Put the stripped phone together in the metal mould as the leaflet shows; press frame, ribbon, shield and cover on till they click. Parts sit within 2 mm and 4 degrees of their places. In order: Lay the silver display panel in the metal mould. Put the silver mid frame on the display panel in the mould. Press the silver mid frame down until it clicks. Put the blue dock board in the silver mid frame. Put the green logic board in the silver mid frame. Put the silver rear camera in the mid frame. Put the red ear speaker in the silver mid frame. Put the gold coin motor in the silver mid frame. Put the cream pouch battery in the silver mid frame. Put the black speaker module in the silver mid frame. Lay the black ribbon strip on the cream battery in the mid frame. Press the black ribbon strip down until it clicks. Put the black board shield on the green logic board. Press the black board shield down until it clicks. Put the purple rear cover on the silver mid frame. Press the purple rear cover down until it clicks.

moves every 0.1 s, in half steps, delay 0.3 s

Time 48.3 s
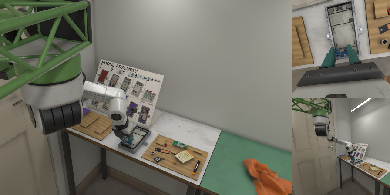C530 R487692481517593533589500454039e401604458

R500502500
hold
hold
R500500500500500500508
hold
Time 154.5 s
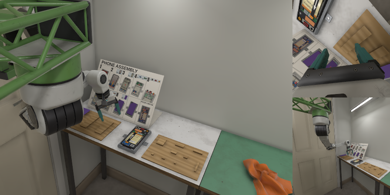C530 R457683517523597510408525470084e399635442

R400500533525544512500
R399500533525544512500
R401500531524542514500e468484478
R406502531524540516500e472482484
R413510528522538515500
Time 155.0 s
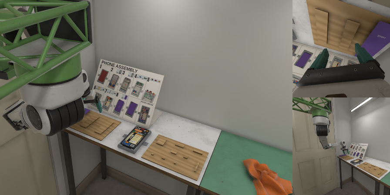C530 R431683526521595522403518513084e390631436

R424520523518534514500
R448528516513522512500
R473528509506510507500
R490518503503504503500
R497506501
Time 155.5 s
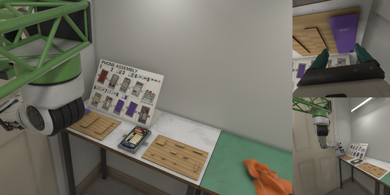C530 R410687533518593533410502544084e385630432

hold
hold
hold
hold
hold
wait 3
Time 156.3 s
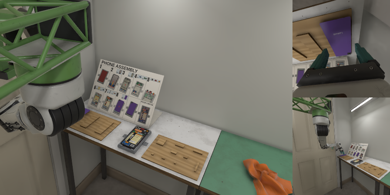C530 R409689533517593534411499546084e386630432

R507518509
R513534520
R514546519496500499500
R506540507
R496522499
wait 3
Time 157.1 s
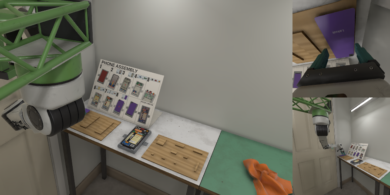C530 R412695537517593533412500547084e391632436

R493504497
R493504497498498499497
hold
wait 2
R493504497500498500497
hold
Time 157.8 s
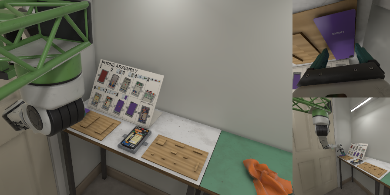C530 R412695537517593533412500547081e391632436

R493504497498498499497
hold
R493504497498498499497
hold
hold
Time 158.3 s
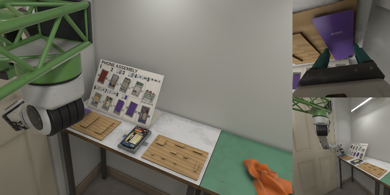C530 R412695537517593533411500546076e391632436

R492504499500498500496
R492504499500498500509
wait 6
R493494497
R495480496
R503456493e481482494
R515438489e475476492
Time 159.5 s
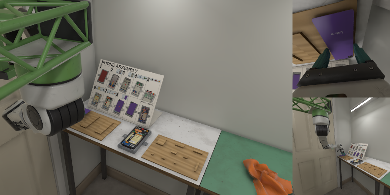C530 R412695537517593533411500546075e391632436

R551448475
R577466464
R586480457
R591492455e504514491
R594498454e507516494
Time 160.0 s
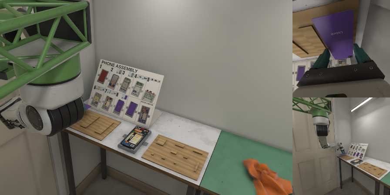C530 R418685533517593533411500545075e386630434

R594500454e512516498
R593500456e516518502
R594500454e519516506
R594500454e522516509
R594500454e527516513
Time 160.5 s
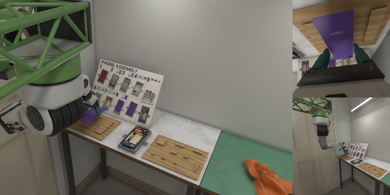C530 R443683521517593533411500545075e389634432

R594500454e530516516
R594500454e533514520
R593500456e538514524
R591500455e542514523
R591502455e547516523
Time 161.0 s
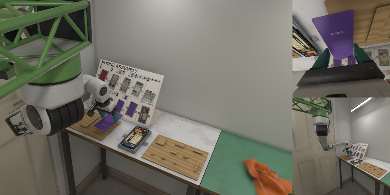C530 R467683509517593533411500545075e396638436

R586508457e549516522
R578520462e547520517
R565530468e542520508
R541534480e528518500
R519532490e513514494
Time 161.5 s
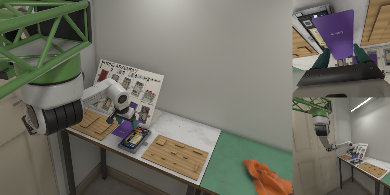C530 R490685497517593533411500545075e408642442

R505520498
hold
hold
hold
R500500500500498500500
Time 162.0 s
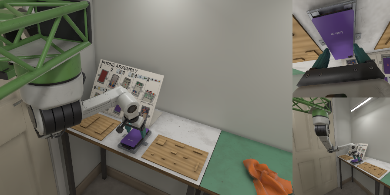C530 R498692494517593533411500545075e412645441

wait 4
R500502500500500500509
R502504501
R502504501
R500502500
R500502500
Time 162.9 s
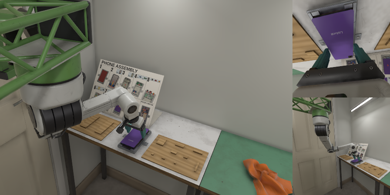C530 R498692494517593533410500545075e412645441

R500504500
hold
hold
R500502500500502500510
R500502500500502500506
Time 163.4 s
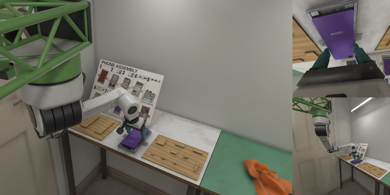C530 R498693494517593533410500545075e412646441

hold
hold
R500496500
R500488500
R500486500
hold
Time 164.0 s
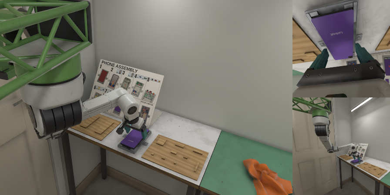C530 R498693494517593533411500545082e412646441

hold
hold
R500500500500500500484
hold
hold
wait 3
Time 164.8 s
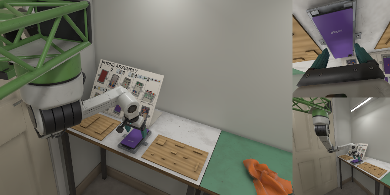C530 R498691494517593533411500545081e412645442

R499504497
R499510497
R499516497
R498518499
R500524500
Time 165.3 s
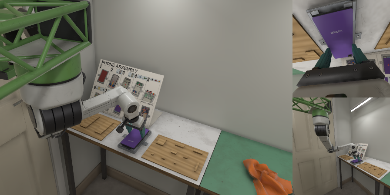C530 R498692494517593533411500545065e412646441

R500530500
R500532500
hold
R500528500
R500520500
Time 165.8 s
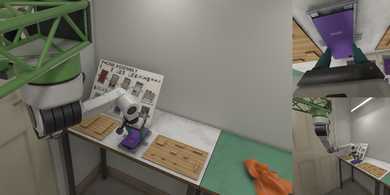C530 R498693494517592534411500545065e412646440

R500514500
R500508500
R500506500
hold
hold
hold
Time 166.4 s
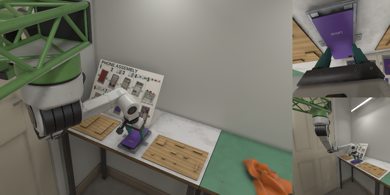C530 R498693494517593533411500545065e412646441

R496480494500500500528
R491454484e486482507
R481434462e471480501
R470430441e461486489
R463432425e459490479
R461434420e458490477
R461438420e461490478
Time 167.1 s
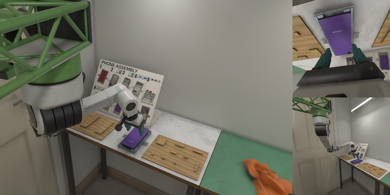C530 R495683488517593533411500545072e407643440

R463444425e466492482
R472456441e476490490
R481470462e480482501
R490486481e485482505
R497496492e494490504
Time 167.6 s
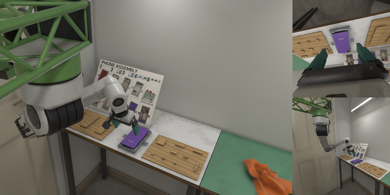C530 R485667469517593534411500545093e398640435

Re499498502
hold
hold
hold
hold
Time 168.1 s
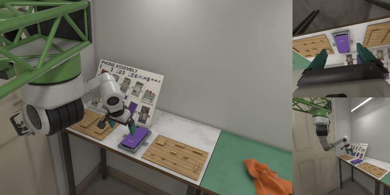C530 R483664465517593533411500545093e396638436

hold
hold
hold
hold
hold
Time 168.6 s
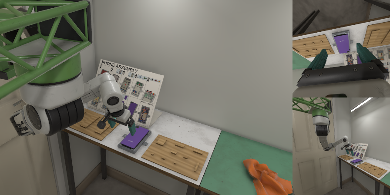C530 R484664465517593533411500545093e396638436

hold
hold
hold
hold
hold
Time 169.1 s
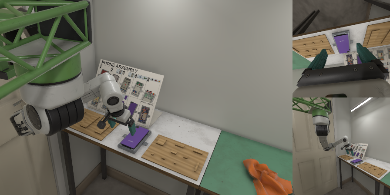C530 R484664465517593533411500545093e396638436

done
